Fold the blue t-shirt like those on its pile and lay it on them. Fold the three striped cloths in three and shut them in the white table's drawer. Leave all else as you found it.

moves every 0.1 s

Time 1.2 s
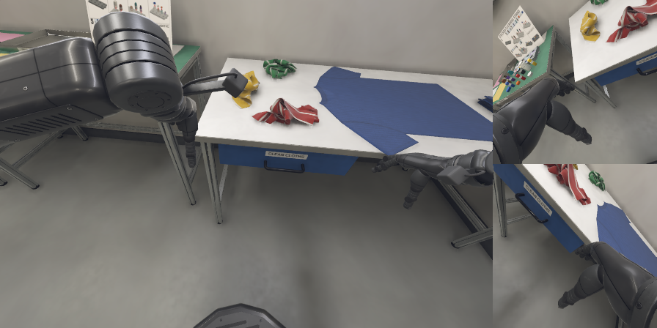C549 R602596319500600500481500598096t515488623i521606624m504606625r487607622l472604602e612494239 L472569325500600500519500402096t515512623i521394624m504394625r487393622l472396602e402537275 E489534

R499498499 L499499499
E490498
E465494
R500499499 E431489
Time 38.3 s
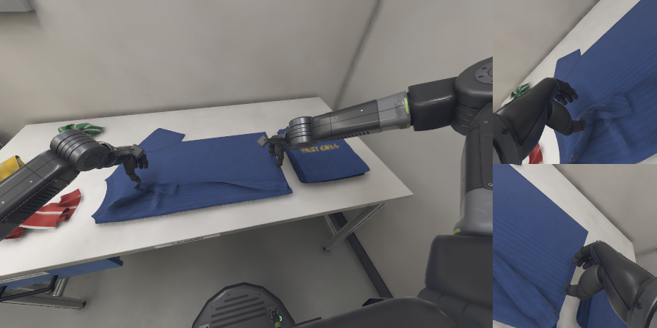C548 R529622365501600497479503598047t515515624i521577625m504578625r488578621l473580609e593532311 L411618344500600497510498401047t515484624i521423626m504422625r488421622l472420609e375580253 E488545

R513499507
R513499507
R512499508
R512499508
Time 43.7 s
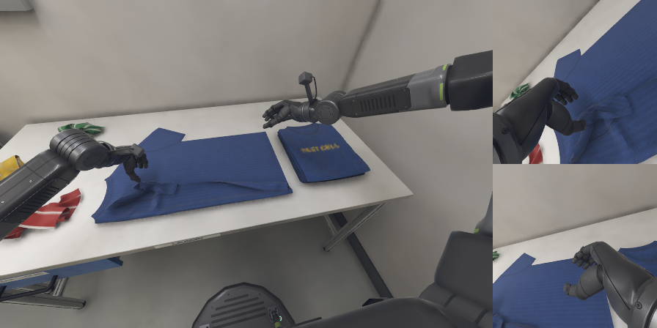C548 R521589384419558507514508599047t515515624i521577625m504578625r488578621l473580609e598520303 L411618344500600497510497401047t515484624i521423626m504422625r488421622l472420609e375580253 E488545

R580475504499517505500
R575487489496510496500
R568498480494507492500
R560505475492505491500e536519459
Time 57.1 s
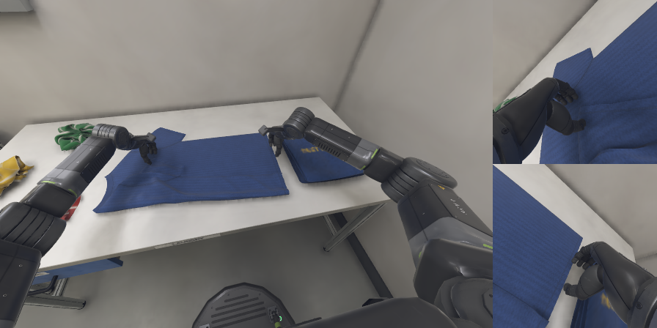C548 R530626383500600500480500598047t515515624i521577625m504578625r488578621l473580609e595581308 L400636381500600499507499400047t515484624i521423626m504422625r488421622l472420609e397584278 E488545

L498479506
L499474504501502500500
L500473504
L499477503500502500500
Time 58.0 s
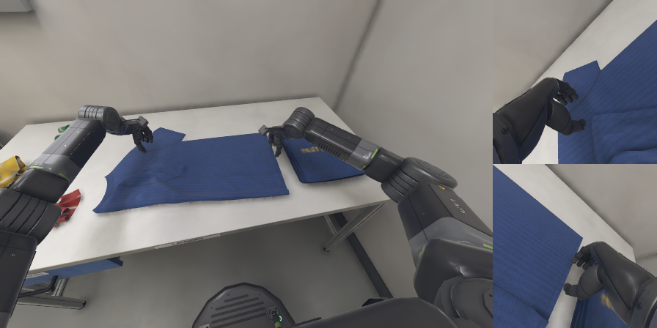C548 R530626383500600500480500598047t515515624i521577625m504578625r488578621l473580609e595581308 L399623384500600500503500400046t515484624i521423626m504422625r488421622l472420609e397577282 E488545

hold
hold
hold
L499499498
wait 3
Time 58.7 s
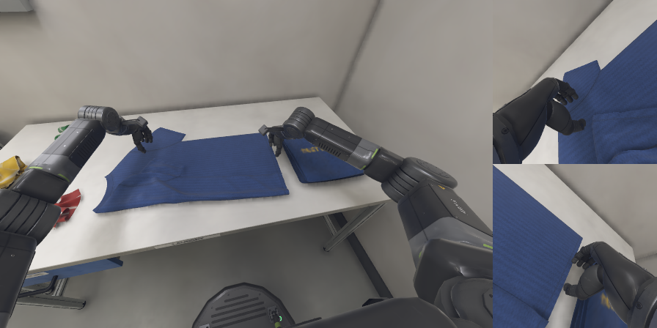C548 R530626383500600500480500598047t515515624i521577625m504578625r488578621l473580609e595581308 L399623384500600500503500400046t515484624i521423626m504422625r488421622l472420609e397577282 E488545

L500499495500504501500t500505500i500495500m500495500r500495500l500495500e495498497
L500499490500508501500t500511500i500489500m500489500r500490500l501492500
L499499484500512500500t500516500i500485500m500485500r500485500l500486498
L500500480500515499500t500517500i500483500m500484500r500485500l500486495
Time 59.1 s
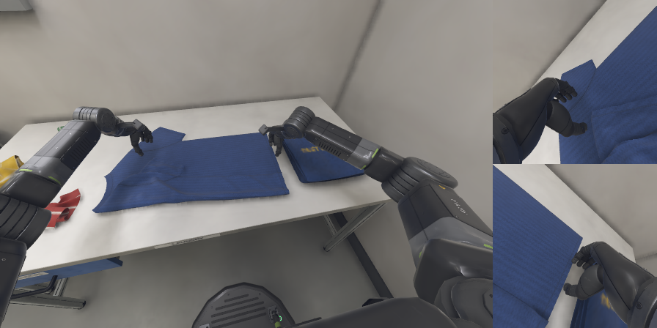C548 R530625383500600500480500598047t515515624i521577625m504578625r488578621l473580609e595581307 L399623381499600500495500400062t515491625i521414626m504414626r488414622l472413609e393577278 E488545

L499501478500517500500t500513500i500490500m500488500r500488500l500489496
L499500478500518500500i500494500r500493500l500495498
L500500478500518500500l500498499
L500500478500517499500
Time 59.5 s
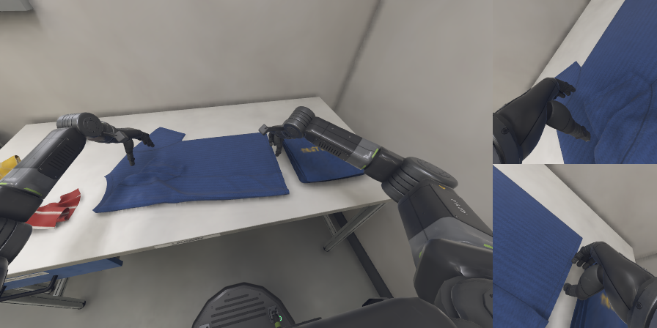C548 R530625383500600500480500598047t515515624i521577625m504578625r488578621l473580609e595581308 L399624371499600500467500406093t514507624i521399626m504400626r488399622l472400605e387580272 E488545

L500500478500517499500m500499500
L500500479500517500500
L500500478500518500500
L499500479499517500500
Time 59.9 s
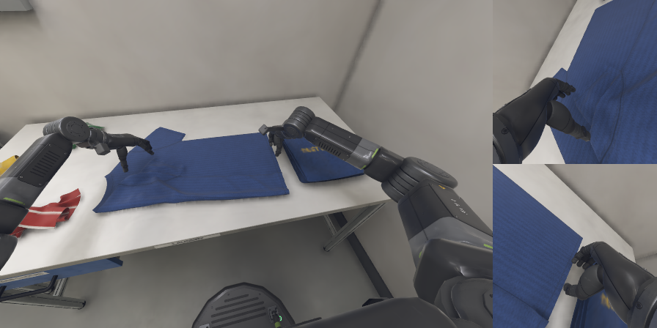C548 R530625383500600500480500598047t515515624i521577625m504578625r488578621l473580609e595581308 L399624363500600501444500417093t514507625i521399626m504399626r488399622l473403606e384581267 E488545

L499500478499517500500
L500500478500517499500
L500500478500517499500
L500500479500518500500
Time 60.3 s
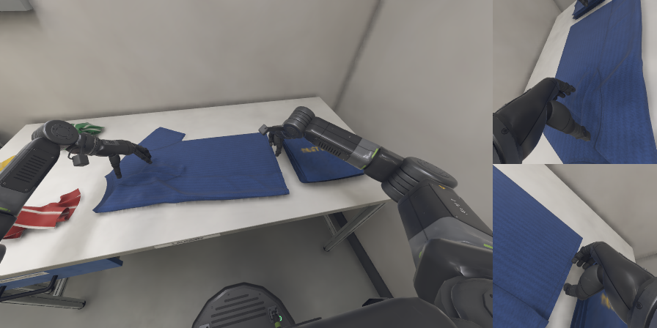C548 R530625383500600500480500598047t515515624i521577625m504578625r488578621l473580609e595581308 L398625354500600500425500434093t515507625i521399626m504399626r488399622l473403606e381582263 E488545

L500500479499518500500
L500500479499517500500e496496496
L500500479500517500500
L500500479500517500500
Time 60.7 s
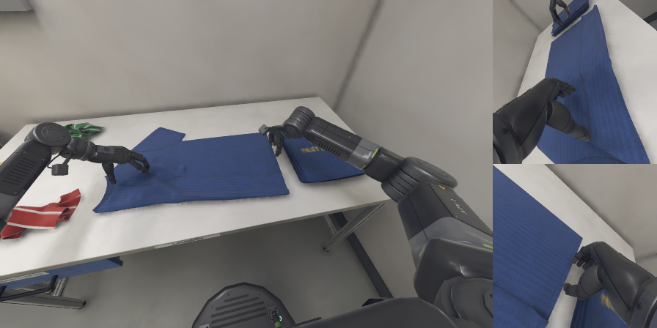C548 R530625383500600500480500598047t515515624i521577625m504578625r488578621l473580609e595581308 L398625345500600501410500456093t515507625i521399626m504399626r488399622l473403606e380581261 E488545

L500505481499515500500
L500508485499512500500
L501514490500508500500
L501519495500505500500
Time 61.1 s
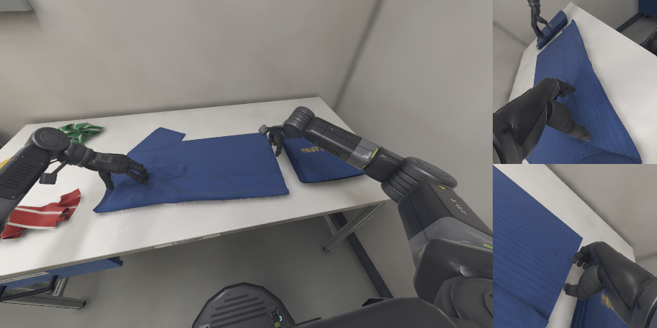C548 R530626383500600500480500598047t515515624i521577625m504578625r488578621l473580609e595581308 L398629339500600500404500473093t515507625i521399626m504399626r488399622l473402606e379583259 E488545

L501518497500503500500
L501512498500502500500
L501505498
hold
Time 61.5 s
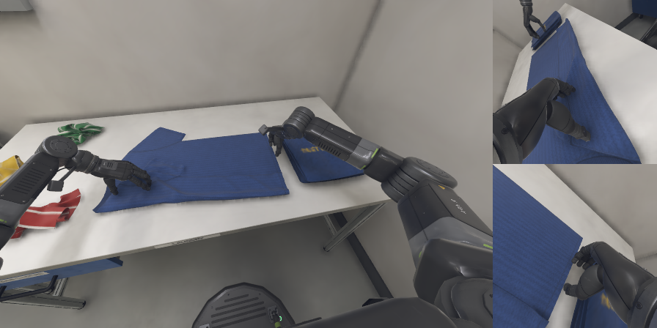C548 R530626383500600500480500598047t515515624i521577625m504578625r488578621l473580609e595581308 L398635338500600500403500476093t515507625i521399626m504399626r488399622l473402606e381585260 E488545

hold
L500499499
hold
L500502498
L501504498
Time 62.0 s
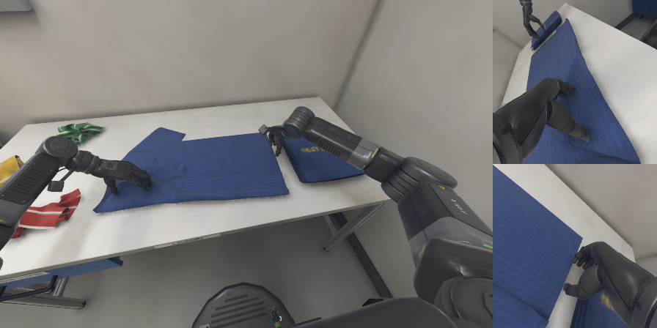C548 R530625383500600500480500598047t515515624i521577625m504578625r488578621l473580609e595581308 L398635338500600500403500476093t515507625i521399626m504399626r488399622l473402606e381585259 E488545

L501505498
L501504498
L500503498t501497501i500499500r500504500l499500500
Lt501493502i500501500m500502500
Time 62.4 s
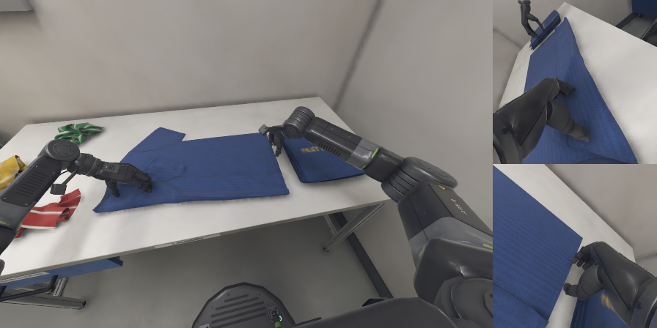C548 R530625383500600500480500598047t515515624i521577625m504578625r488578621l473580609e595581308 L398638337500600500403500476093t514507625i521399626m504399626r488400622l473402606e381586259 E488545

Lt501490502i500503501m500503500
Lt500490502
hold
Lt500497500l500499499
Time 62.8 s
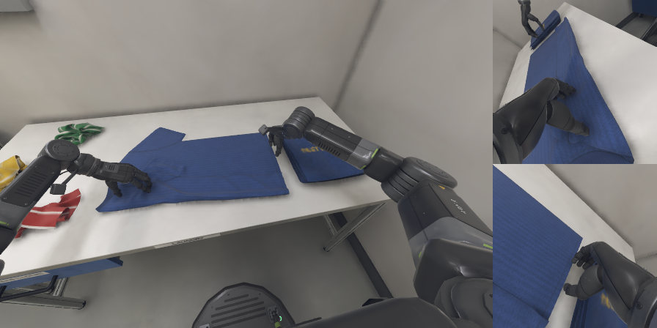C548 R530626383500600500480500598047t515515624i521577625m504578625r488578621l473580609e595581308 L398637337500600500403500476083t515499626i521402627m504401625r488403622l472404606e381586259 E488545

L501500497
L502500495t500499500
L502501492t501501500i500499500r500501500
L502501490t501503499
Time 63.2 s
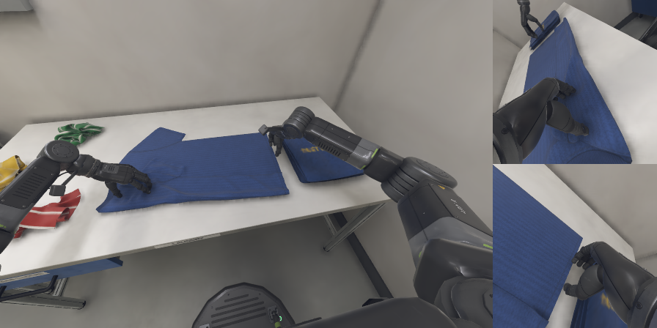C548 R530626383500600500480500598047t515515624i521577625m504578625r488578621l473580609e595581308 L399637336500600500403500476082t514498626i521402627m504401625r488403622l473406607e380586257 E488545

L502500489t501504499i500498499l499497499
L502500488t501504499m500499500
L502500489r500501500
L503500489t501502500i500496499
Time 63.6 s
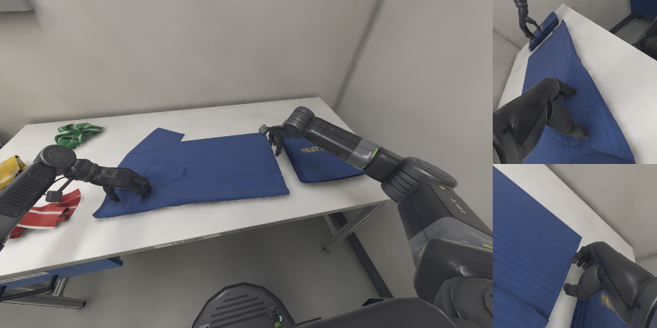C548 R530625383500600500480500598047t515515624i521577625m504578625r488578621l473580609e595581308 L400637332500600500403500476086t514503625i521403627m504401625r488403622l472404606e378587253 E488545

L503500489
L502500489
L501500491
L501500493t500499500m500501500
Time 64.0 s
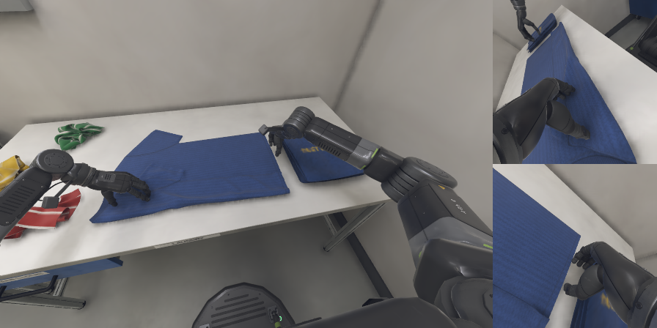C548 R530625383500600500480500598047t515515624i521577625m504578625r488578621l473580609e595581308 L400638328500600500403500476090t515505625i521399626m503400625r488404622l472403606e376587249 E488545

Lt500498500i500501500
L501500498
hold
Lm501501500l500501500
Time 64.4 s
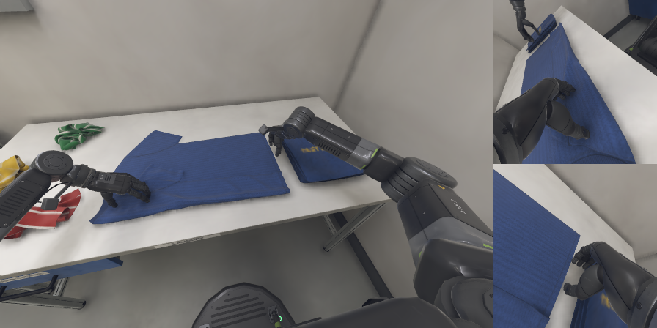C548 R530625383500600500480500598047t515515624i521577625m504578625r488578621l473580609e595581308 L401638327500600500403500476089t514504625i521399626m503400625r488404622l472403606e375587248 E488545

Lt501500500r500501500
L501500498
L502500497 B502501500
L502500496 B503502500
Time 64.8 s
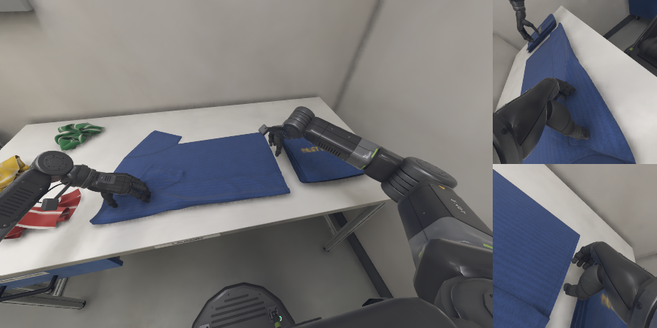C548 R529625384500600500480500598047t515515624i521577625m504578625r488578621l473580609e595581308 L401638327500600500403500476089t515504625i521399626m504401625r488405622l472404606e375587248 E488545

L503500496 B505502500
L504500494 B506503500
L505500493 B507504500
L506500492 B508504500
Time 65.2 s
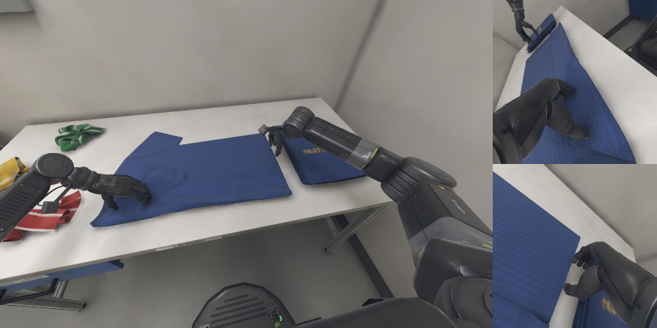C548 R529626384500600500480500598047t515515624i521577625m504578625r488578621l473580609e595581308 L403638325500600500403500476089t515504625i521399626m504401625r488405622l472404606e374587246 E488545

L506500491 B509505500
L507499490 B510506499
L508500489e495496491 B511506499
L508500488 B512506500
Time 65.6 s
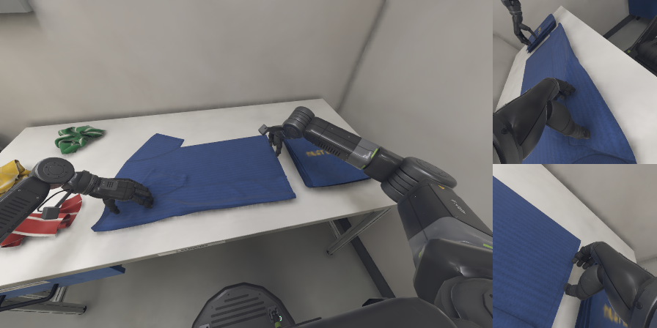C548 R529626384500600500480500598047t515515624i521577625m504578625r488578621l473580609e594581309 L405638322500600500403500476089t515504625i521399626m504401625r488405622l472404606e372586243 E488545

L509499487 B512506500
L510500487 B513507500
L510500486 B514507500
L510500486 B514508499
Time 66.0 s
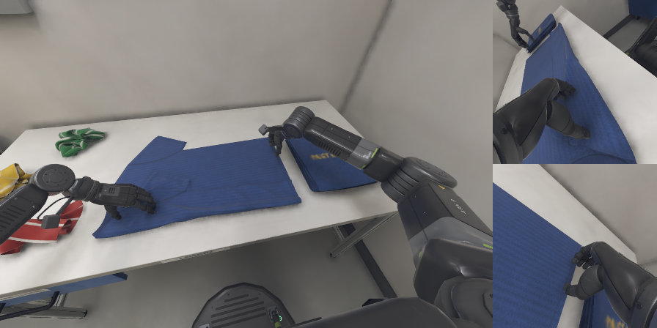C548 R530625384500600500480500598047t515515624i521577625m504578625r488578621l473580609e595581308 L410638316500600500403500476089t515504625i521399626m504401625r488405622l472404606e371585238 E488545

L510500486 B514508499
L511500485 B515508500
L511500486 B515507500
L511500486 B515508499
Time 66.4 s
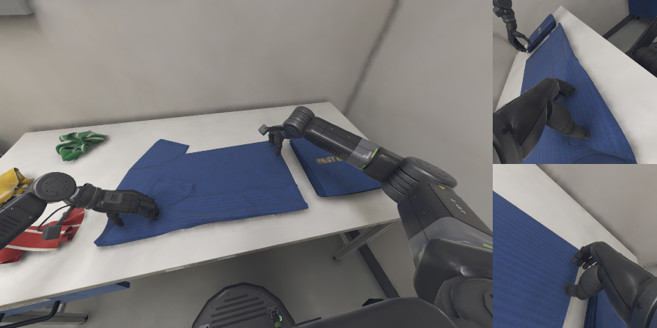C548 R530625384500600500480500598047t515515624i521577625m504578625r488578621l473580609e595581308 L414638310500600500403500476089t515504625i521399626m504400625r488405622l472404606e370584234 E488545

L511500486 B515508499
L511500486 B515508500
L510500487 B514507500
L510500487 B513507500
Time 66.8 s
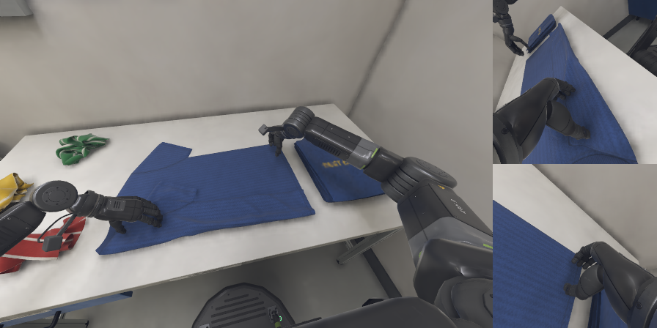C548 R530625384500600500480500598047t515515624i521577625m504578625r488578621l473580609e595581308 L419638305500600500403500476089t515504625i521399626m504401625r488405622l472404606e369583230 E488545

L510500487 B513507500
L509500487 B512506500
L508500489 B511506499
L508499489 B511506499
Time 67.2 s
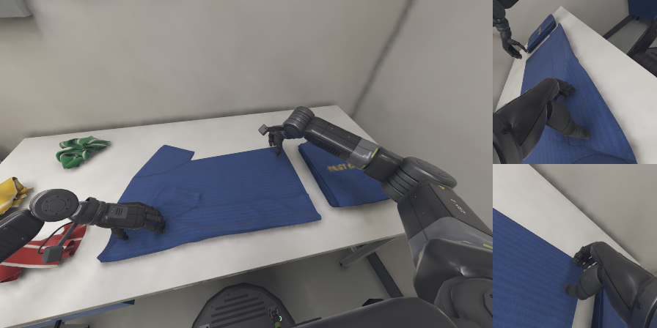C548 R530625384500600500480500598047t515515624i521577625m504578625r488578621l473580609e595581308 L422638300500600500403500476089t515504625i521399626m504401625r488405622l472404606e368581227 E488545

L507500490 B510505500
L506500492 B508504500
L506500493 B507504500
L505500493 B506503500
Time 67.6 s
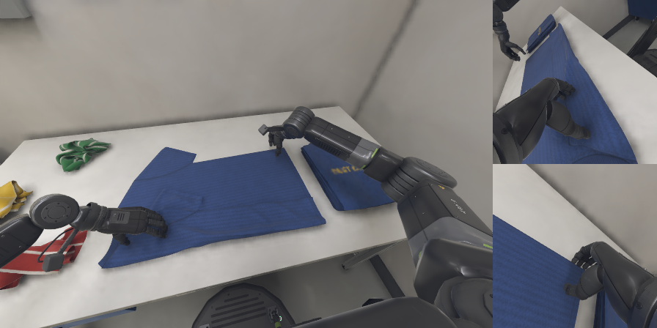C548 R530626383500600500480500598047t515515624i521577625m504578625r488578621l473580609e595581308 L425638297500600500403500476089t515504625i521399626m504401625r488405622l472404606e367581225 E488545

L503500495 B505502500
L503500496 B504502500
hold
L501500498500499500500
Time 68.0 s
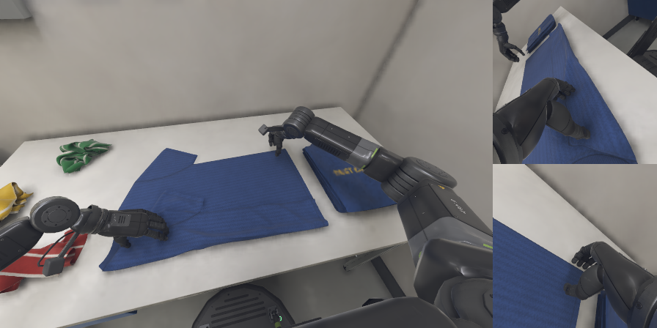C548 R530626384500600500480500598047t515515624i521577625m504578625r488578621l473580609e595581308 L426638295500600500403500476089t515504625i521399626m504401625r488405622l472404606e367580224 E488545

hold
hold
L500500500
hold
hold
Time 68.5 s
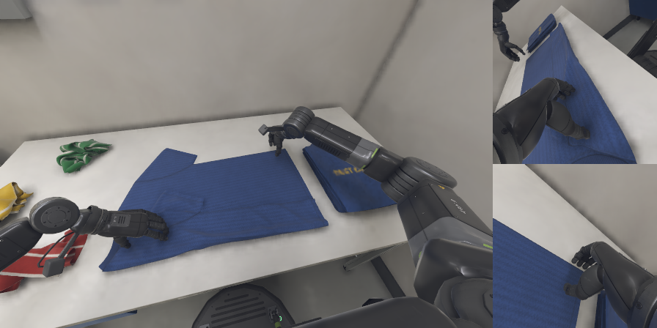C548 R530625384500600500480500598047t515515624i521577625m504578625r488578621l473580609e595581308 L426638295500600500403500475089t515504625i521399626m504401625r488405622l472404606e367580224 E488545

R491499496501498501500t500506500i500495500m500495500r500495500l500496500 L500499499
R480499492502495502500
R467499488503492502500t500505500i500495500m500495500r500495500l500496500
R459499486504490503500t500504500i500495500m500495500r500495500l500496500
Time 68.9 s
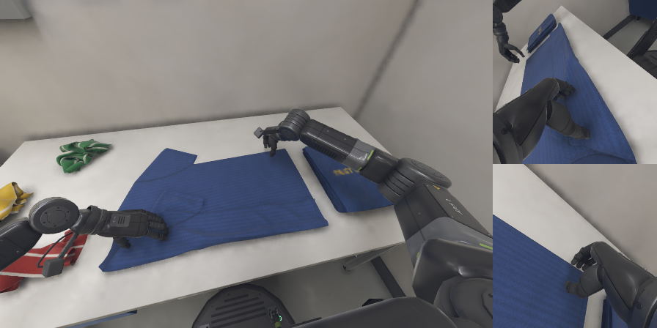C548 R522625381498600502473497596037t515521624i521572625m504573625r488573621l473576609e593583309 L426637295500600500403500475089t515504625i521399626m504401625r488405622l472404606e367580224 E488545

R455499484505489503500t500504500i500495500m500495500r500495500l500496500
R455499484505489504500t500504500i500495500m500495500r500495500l500496500
R455499484504489504500t500504500i500495500m500495500r500495500l500495500e483506506
R455499484504489504500t500504500i500495500m500495500r500495500l500495500e481505506
